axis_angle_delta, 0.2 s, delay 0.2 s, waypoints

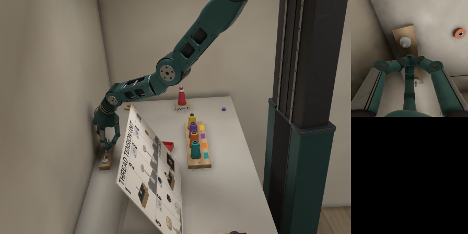R 502 -312 45, 10 4 -99, -61 79 -3, 0, tips 0 -8 152, 7 4 152, -7 4 152. Base. Camera 426 949 822, -14 -87 -48, -98 19 -6

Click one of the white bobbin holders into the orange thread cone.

position: 0.0 0.0 0.6; rotation: 0.26 0.56 -0.78 0.6; thumb: 0.0 1.0 -0.5; index: -1.3 -0.8 -0.8; middle: 1.2 -0.7 -0.8
base: 0.0 0.0 0.0
